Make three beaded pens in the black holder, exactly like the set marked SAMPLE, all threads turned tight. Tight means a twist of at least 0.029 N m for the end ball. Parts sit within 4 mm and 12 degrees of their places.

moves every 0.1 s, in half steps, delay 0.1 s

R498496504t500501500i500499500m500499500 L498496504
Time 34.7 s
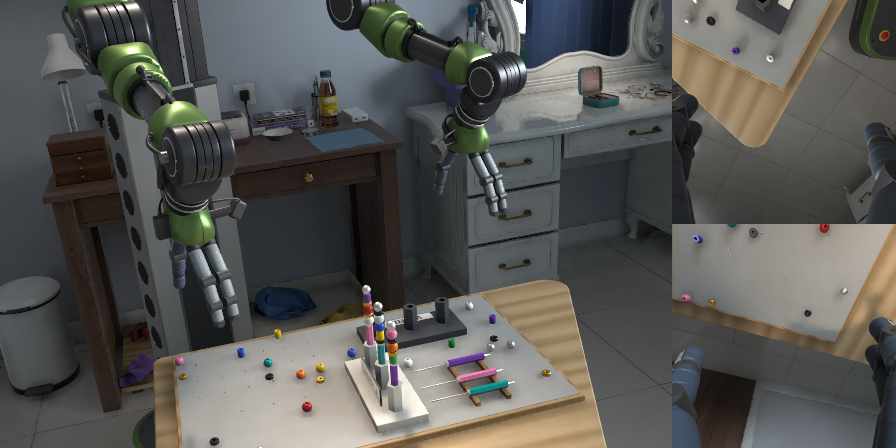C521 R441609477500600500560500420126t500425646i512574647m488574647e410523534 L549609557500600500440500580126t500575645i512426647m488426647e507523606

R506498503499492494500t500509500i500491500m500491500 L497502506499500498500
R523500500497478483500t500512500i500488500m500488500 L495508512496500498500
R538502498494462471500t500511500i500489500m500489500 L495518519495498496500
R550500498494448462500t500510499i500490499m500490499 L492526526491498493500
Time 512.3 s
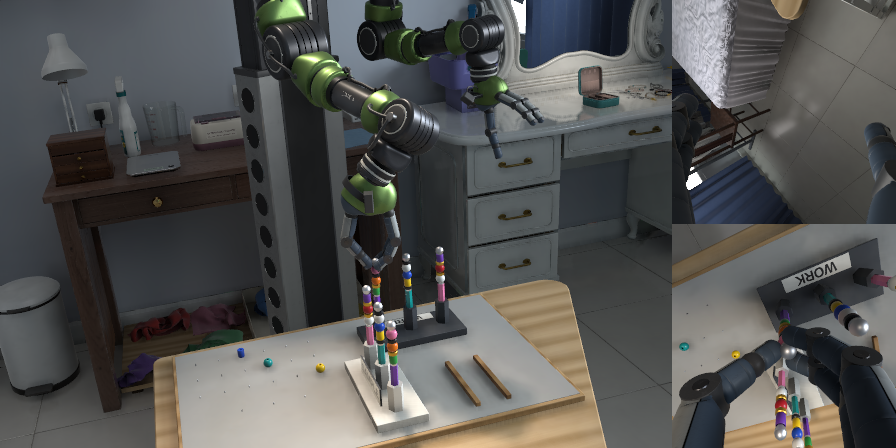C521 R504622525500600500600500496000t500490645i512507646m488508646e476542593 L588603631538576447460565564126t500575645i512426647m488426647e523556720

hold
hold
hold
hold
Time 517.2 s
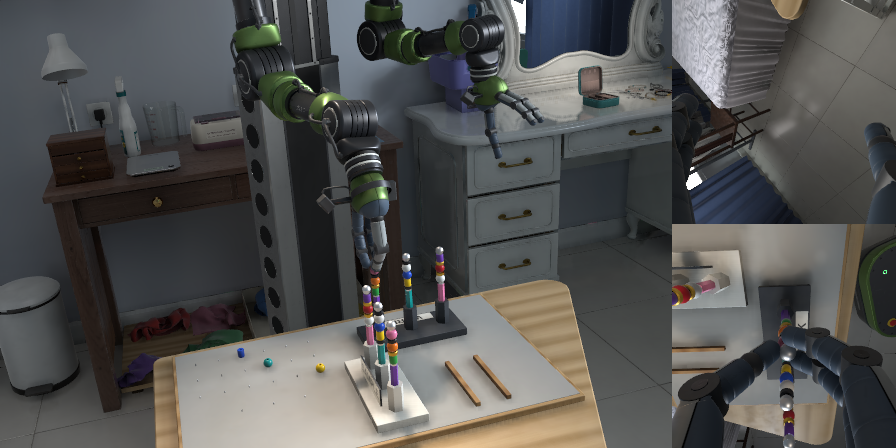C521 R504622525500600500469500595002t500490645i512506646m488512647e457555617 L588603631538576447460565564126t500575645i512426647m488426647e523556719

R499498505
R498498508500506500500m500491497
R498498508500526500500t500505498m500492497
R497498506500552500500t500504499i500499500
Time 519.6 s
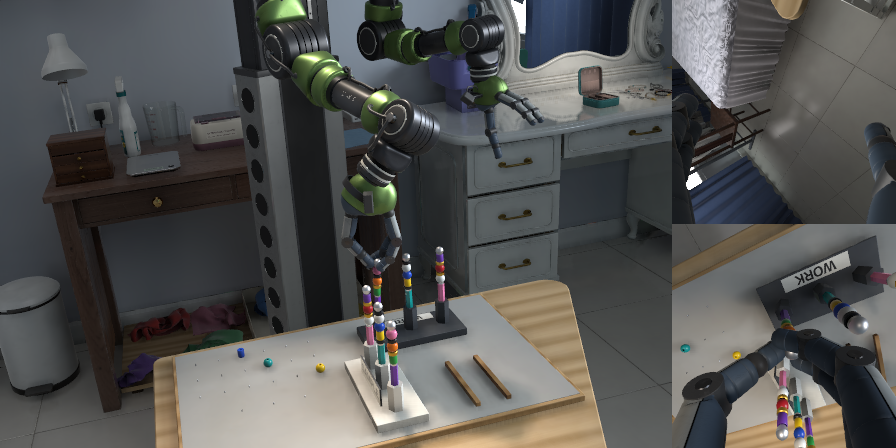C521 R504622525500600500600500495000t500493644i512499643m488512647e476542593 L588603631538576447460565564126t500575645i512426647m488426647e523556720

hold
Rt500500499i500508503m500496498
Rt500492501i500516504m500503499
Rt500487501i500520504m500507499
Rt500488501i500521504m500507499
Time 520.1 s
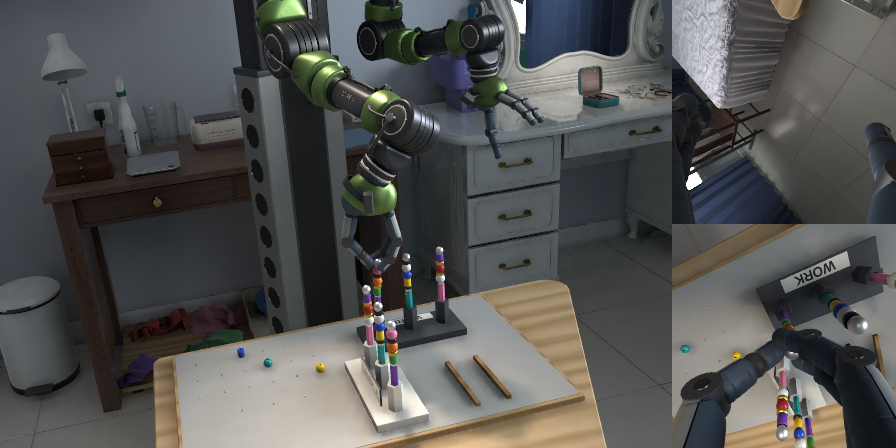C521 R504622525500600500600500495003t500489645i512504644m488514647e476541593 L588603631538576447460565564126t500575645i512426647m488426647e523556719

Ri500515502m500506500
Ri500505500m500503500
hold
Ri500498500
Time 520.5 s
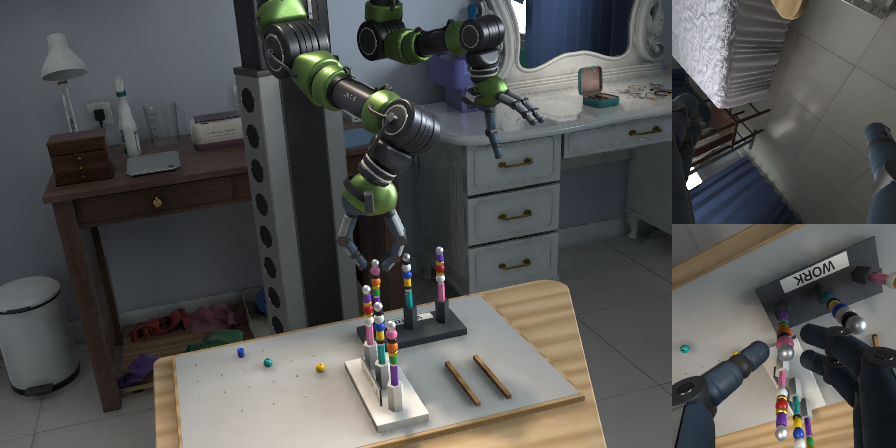C521 R504622525500600500600500495024t500479645i512520647m488520646e476541593 L588603631538576447460565564126t500575645i512426647m488426647e523556719

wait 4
Rt500507498i500494498m500495499
Rt500502500i500498500m500497500
Rt500508497i500493498m500493498
R498498501500494500500t500499500i500500501m500500501
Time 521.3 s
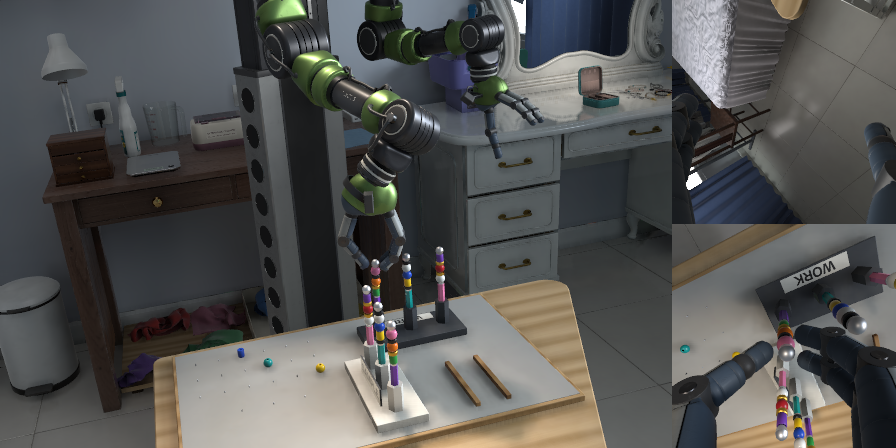C521 R504622525500600500600500495017t500483645i512517646m488517646e476541593 L588603631538576447460565564126t500575645i512426647m488426647e523556719

R496498500500474500500t500498501i500501501
R491498501500448500500m500502501
R491498501500416500500
R494498501500394500500i500501500
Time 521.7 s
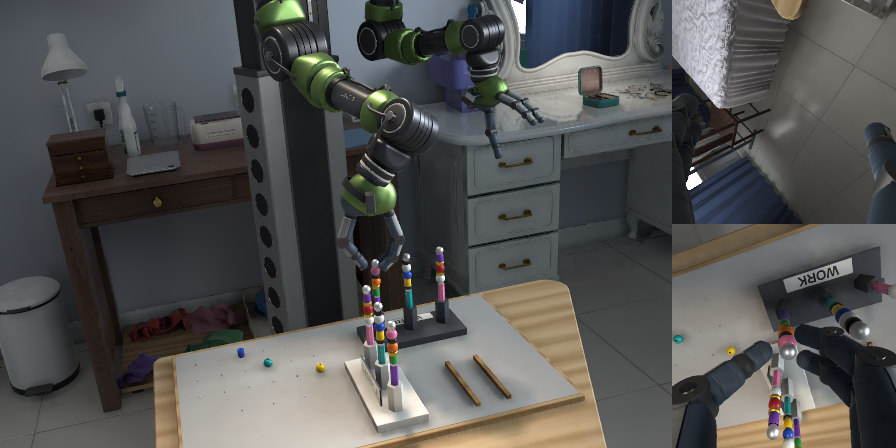C521 R503622525500600501599500516018t500482645i512517647m488517647e474544597 L588603631538576447460565564126t500575645i512426647m488426647e523556719

R498498501498378501500
R498498501498376501500
R498498501498386501500
R497498499497406499500
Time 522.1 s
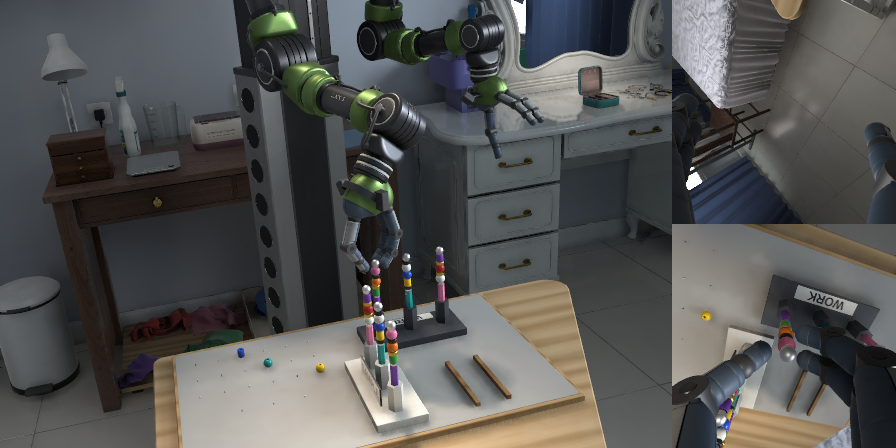C521 R503622525500600501570499572019t500481645i512518647m488517647e467550607 L588603632538576447460565564126t500575645i512426647m488426647e523556719

R499498498497438499500
R499498498497466499500
hold
hold
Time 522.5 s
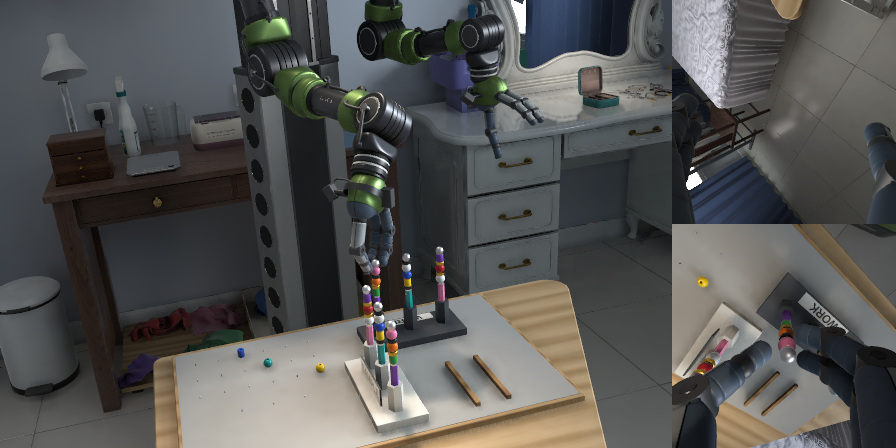C521 R503622524500600500548500588019t500481645i512518647m488517647e464552610 L588603631538576447460565564126t500575645i512426647m488426647e523556719

R499498503
hold
Rt500505500i500494500m500495500
hold
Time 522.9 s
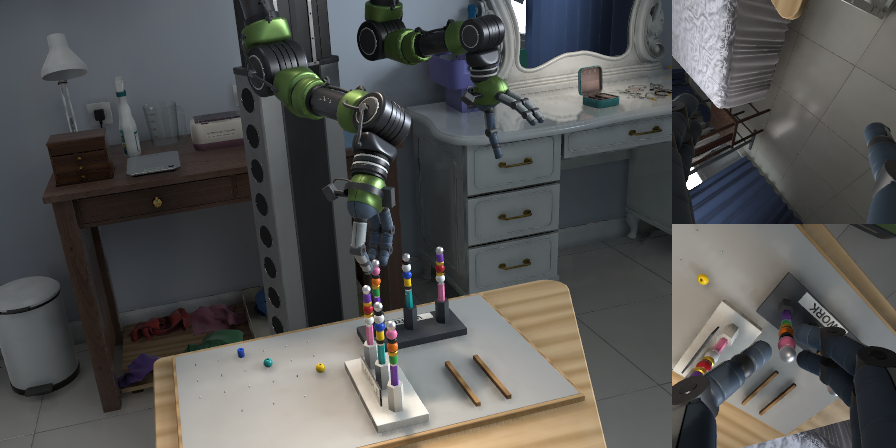C521 R503622524500600500548500588017t500482645i512517647m488516647e464553611 L588603631538576447460565564126t500575645i512426647m488426647e523556719

Rm500495500
Rt500505500i500494500m500495500
Rt500505500i500494500m500495500
Rt500499500i500494500m500499500
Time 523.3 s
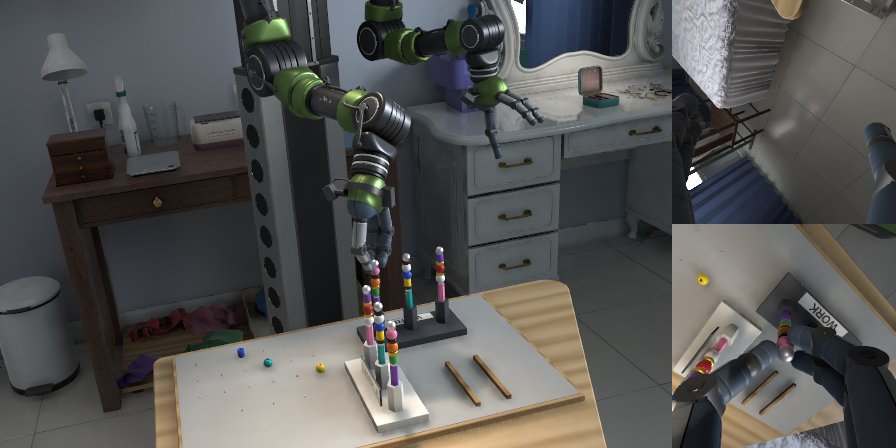C521 R503622525500600500548500588006t500488646i512509647m488512647e464553611 L588603631538576447460565564126t500575645i512426647m488426647e523556719

Rt500501499i500499499m500498499
Rt500504498i500498498m500495498
Rt500509497i500496498m500493498
hold
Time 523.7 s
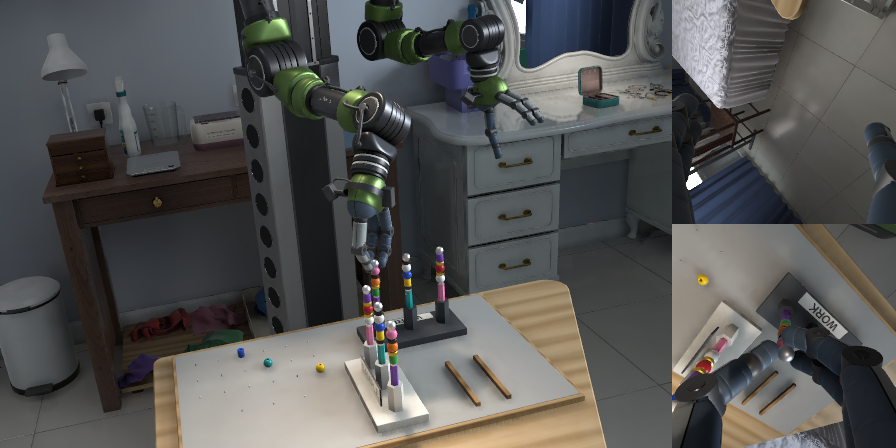C521 R503622525500600500548500588003t500489645i512506645m488511647e464553611 L588603631538576447460565564126t500575645i512426647m488426647e523556719

Rt500506498m500493497
R500498504m500491496
R502498508500506500500
R502498508500528500500
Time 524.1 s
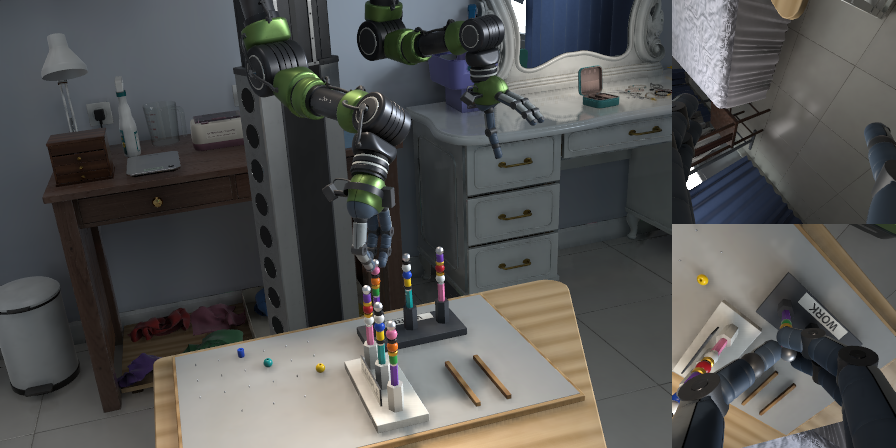C521 R503622525500600500548500588000t500490645i512503645m488511647e464553611 L588603631538576447460565564126t500575645i512426647m488426647e523556719

R501498506500552500500
R500498504500574500500
R501498502500586500500
R498498501500592500500
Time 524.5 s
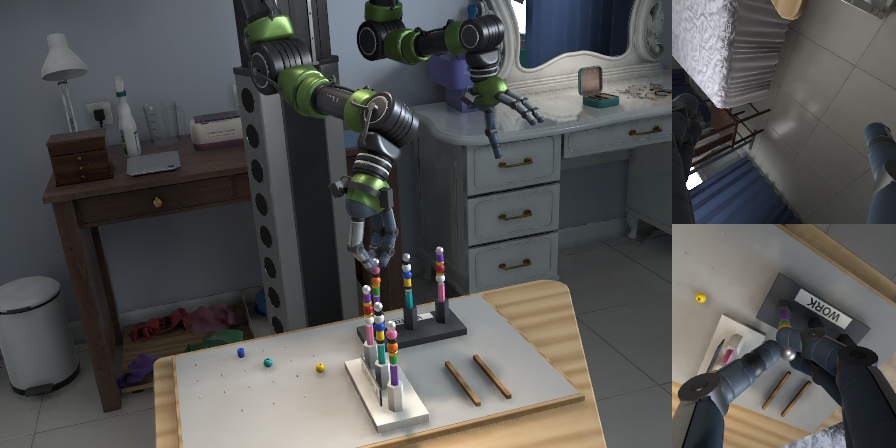C521 R504623525500600500573500568000t500490645i512503645m488511647e468550607 L588603631538576447460565564126t500575645i512426647m488426647e523556719

R500496500500594500500
R498496501500592500500
R498496501501584502500
R498496501501560502500t500506498m500494498
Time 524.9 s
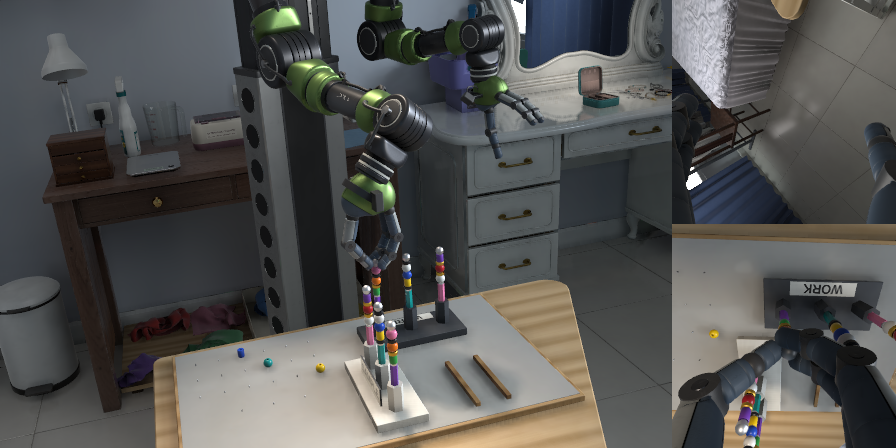C521 R504623525501600500597499526000t500490645i512502644m488510646e473546599 L588603631538576447460565564126t500575645i512426647m488426647e523556719

hold
hold
Rt500505498
Rm500493497
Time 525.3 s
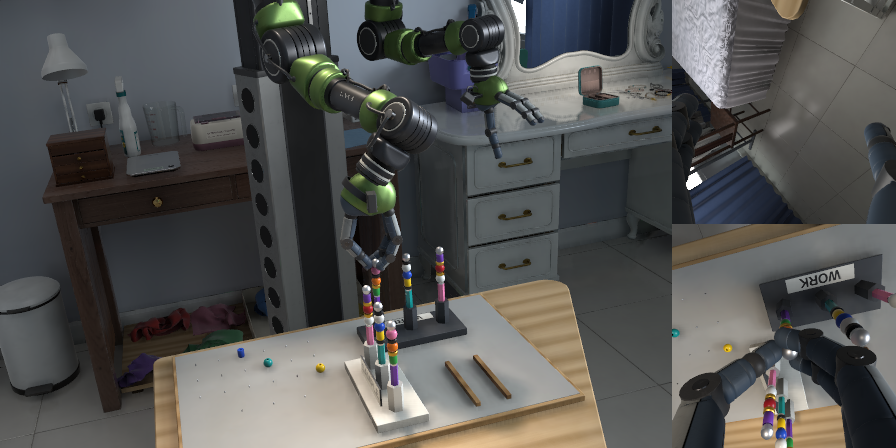C521 R504622525500600500599500512000t500491645i512502644m488511647e474544597 L588603631538576447460565564126t500575645i512426647m488426647e523556719

hold
hold
hold
R497498502500510500500t500504498i500501500m500495498
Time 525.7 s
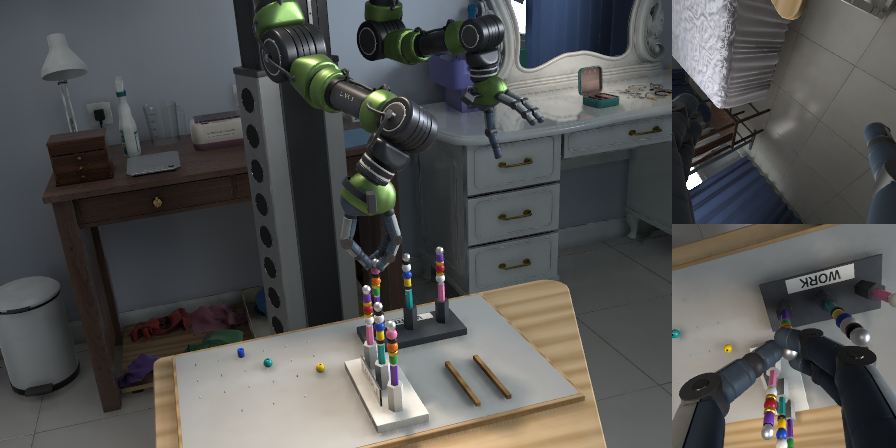C521 R504622525500600500599500511000t500490645i512502644m488510647e474544596 L588603631538576447460565564126t500575645i512426647m488426647e523556719

R492500502500518500500t500501500i500501500m500499500
R491500501500524500500t500499500m500501500
R492500502500522500500t500498500i500503500m500502500
R494500501500516500500t500496500i500504501m500503500
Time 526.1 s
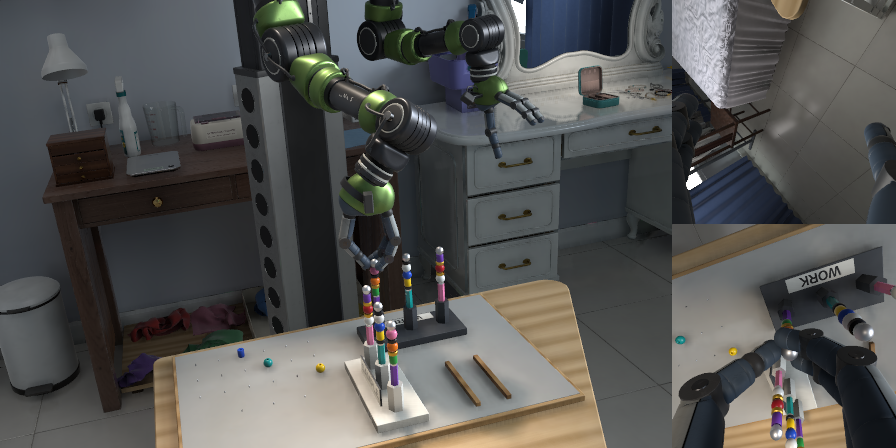C521 R503623525500600500600500503000t500489645i512501644m488512647e474543595 L588603632538576447460565564126t500575645i512426647m488426647e523556719

Rt500495500i500507501m500504500
Rt500491500i500518502m500509499
Ri500521502m500509499
Ri500520502m500506499
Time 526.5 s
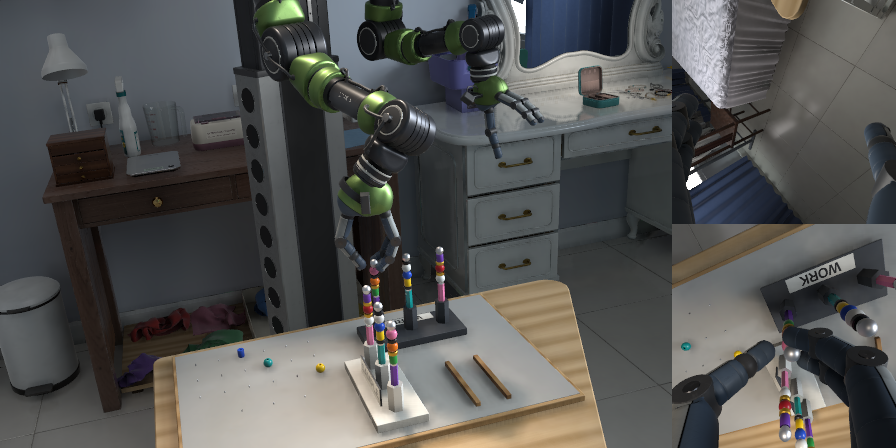C521 R502623525500600500600500498019t500481645i512516645m488520646e474543594 L588603631538576447460565564126t500575645i512426647m488426647e523556719

Ri500509501m500501500
Ri500500501m500498501
Ri500496500
R499496503i500496500m500498500
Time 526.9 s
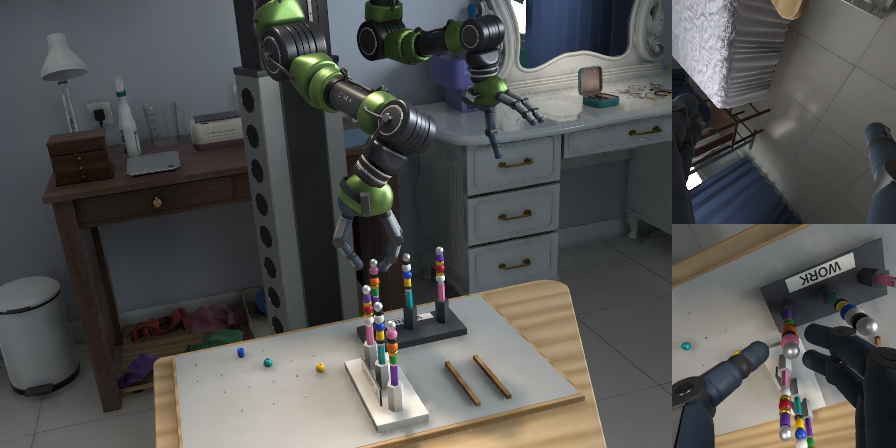C521 R502623525500600500600500498025t500479645i512523647m488521647e474543594 L588603631538576447460565564126t500575645i512426647m488426647e523556719

R502482503500494500500
R509468504500484500500
R521462508500462500500i500499500
R535464512500442500500
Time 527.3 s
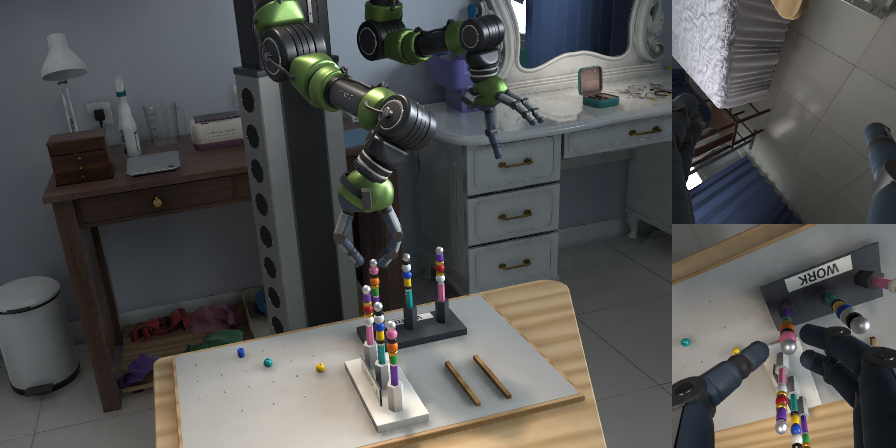C521 R504619525500600500600500505024t500479645i512520646m488520647e474544596 L588603631538576447460565564126t500575645i512426647m488426647e523556719

R550472517500424500500
R559476517498416501500
R564482518498414501500
R564486518498412501500
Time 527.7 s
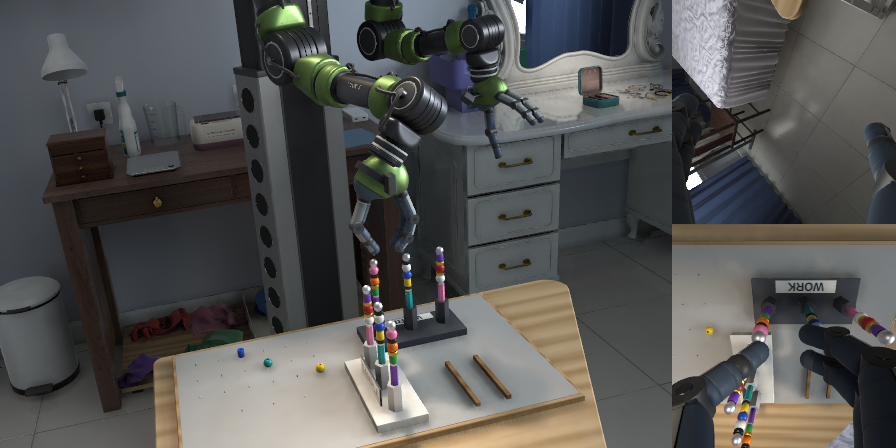C521 R512616527500600500589500545023t500479645i512520646m488520647e474546602 L588603632538576447460565564126t500575645i512426647m488426647e523556719

R561488517500412500500
R559492517499412498500
R555492514499412498500
R553496515499412498500
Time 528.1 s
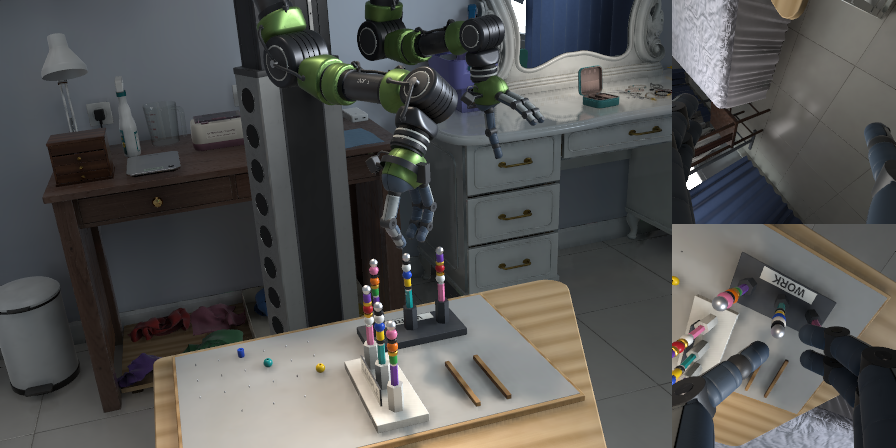C521 R522614530500600500559500580023t500479645i512520646m488520647e474549607 L588603631538576447460565564126t500575645i512426647m488426647e523556719

R556498516499414498500
R558500515499420498500
R548506514499434498500
R534510510499450498500
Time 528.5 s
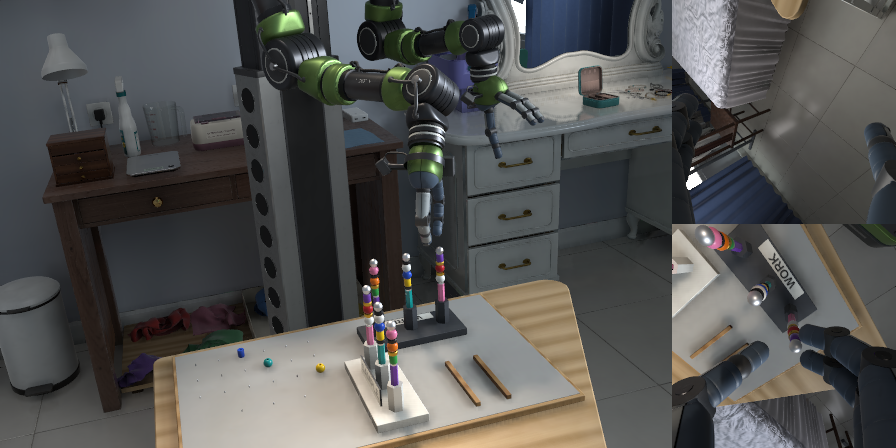C521 R530614532500600500520500598023t500479645i512520646m488520647e473550610 L588603632538576447460565564126t500575645i512426647m488426647e523556719

R517510506497468499500
hold
hold
hold
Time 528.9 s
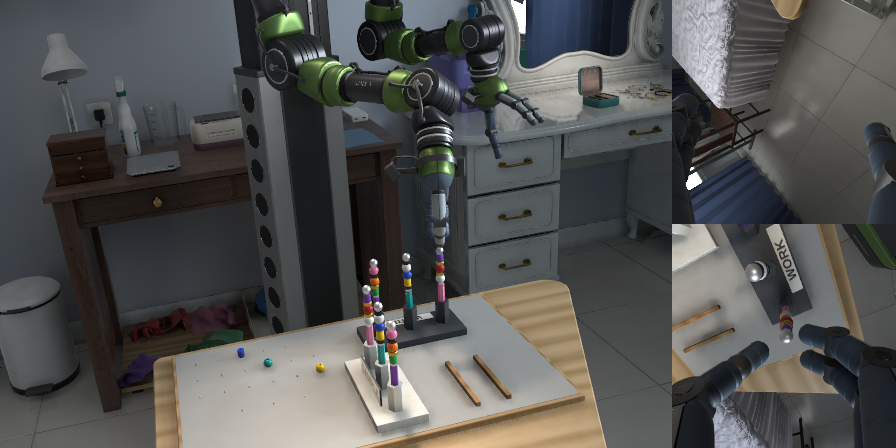C521 R533616532500600499506501600023t500479645i512520646m488520647e473550611 L588603631538576447460565564126t500575645i512426647m488426647e523556719

hold
R498516501502500499500
R500532500
R500538500
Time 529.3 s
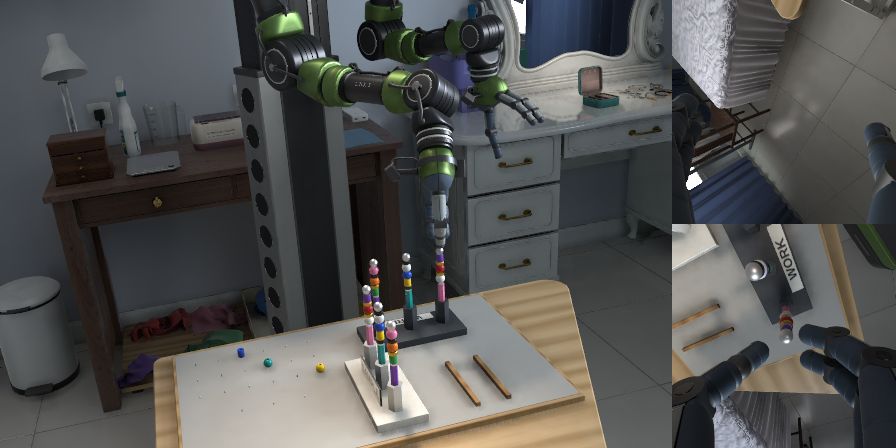C521 R533618532500600500506500600023t500479645i512520646m488520647e473550611 L588603632538576447460565564126t500575645i512426647m488426647e523556719

R500534500
R498522501
R498512501500500500500
hold
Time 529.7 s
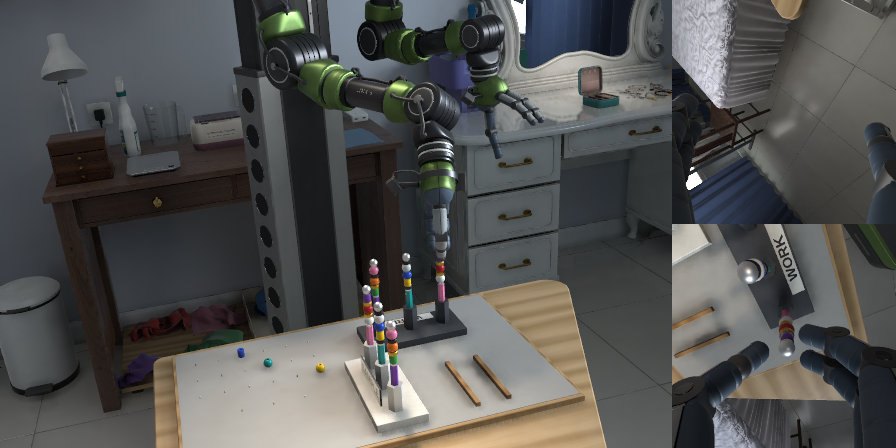C521 R533622532500600500506500600023t500479645i512520646m488520647e474550610 L588603631538576447460565564126t500575645i512426647m488426647e523556719

hold
hold
Rt500503500i500496500m500496500
Rt500504500m500495500
Ri500495500m500495500
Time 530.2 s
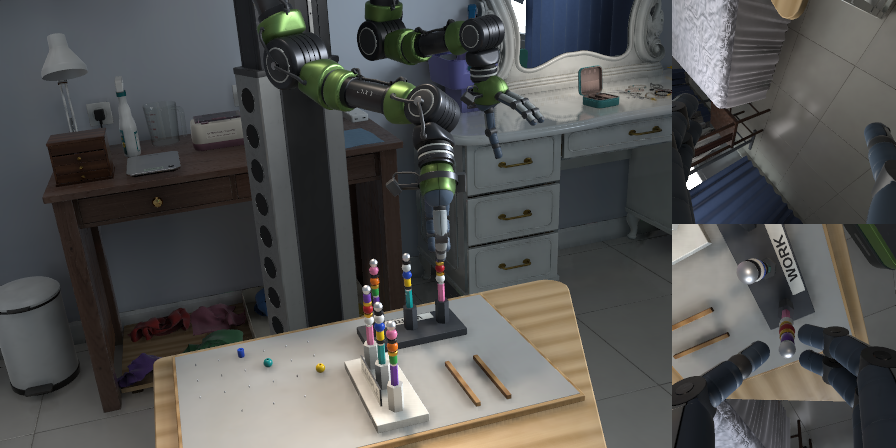C521 R533622532500600500506500600019t500481645i512518646m488517647e474550610 L588603632538576447460565564126t500575645i512426647m488426647e523556719

Rt500504500i500495500m500495500
Rt500504500i500495500m500495500
Ri500495500m500495500
Rt500504500i500495500m500495500
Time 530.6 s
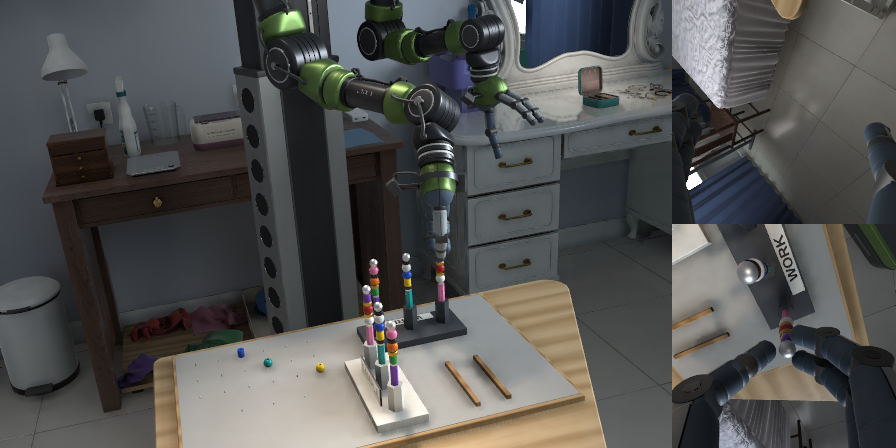C521 R533622532500600500506500600009t500486645i512512646m488512647e474550610 L588603632538576447460565564126t500575645i512426647m488426647e523556719

Rt500504500i500495500m500495500
Ri500495500m500495500
Rt500499500i500499500m500497500
Rt500503499i500497499m500498499
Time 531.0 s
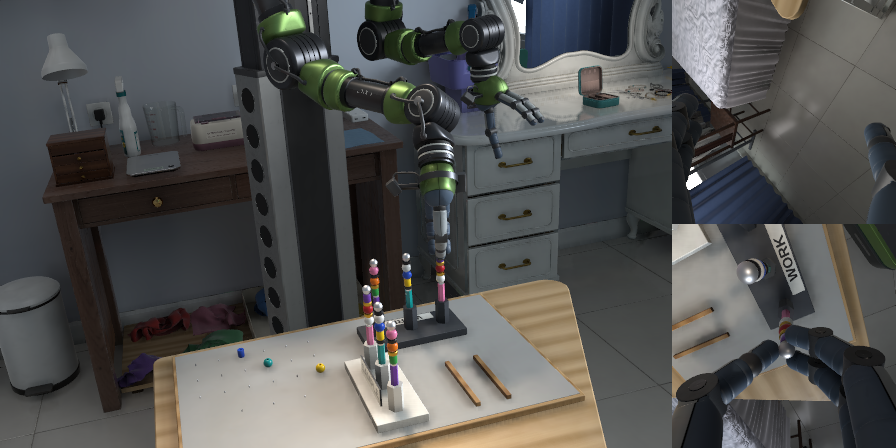C521 R533622532500600500506500600004t500487646i512509647m488508647e474550610 L588603632538576447460565564126t500575645i512426647m488426647e523556719

Rt500507497i500495497m500496497
hold
Ri500494498m500495498
Rt500506498
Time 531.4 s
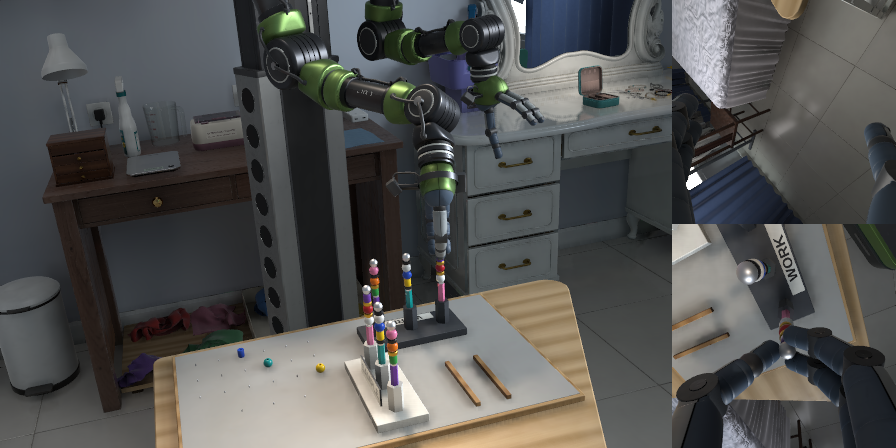C521 R533623532500600500506500600001t500489645i512508646m488507646e474550610 L588603631538576447460565564126t500575645i512426647m488426647e523556719

R499498505
R498498508500504500500
R500498507498522501500
R499498505498544501500
R499498503500564500500
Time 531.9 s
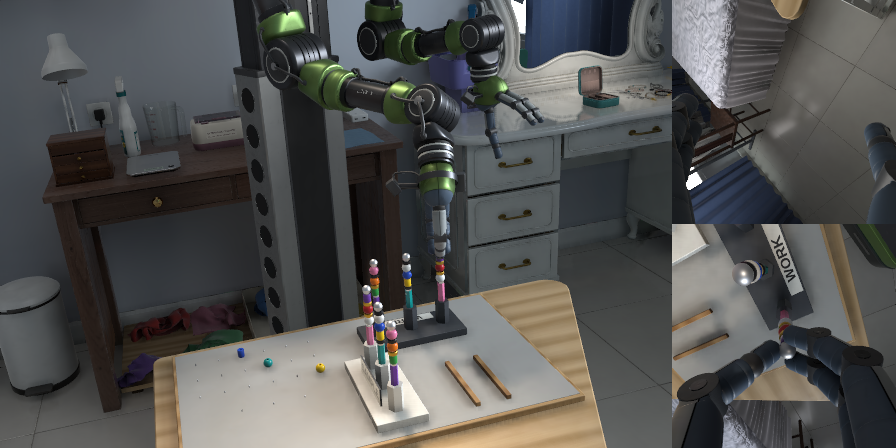C521 R533623533500600500511500599001t500489645i512508647m488507646e475549610 L588603632538576447460565564126t500575645i512426647m488426647e523556719

R498498501500576500500
R500498500500582500500
R500498500500584500500
R500496500498584501500
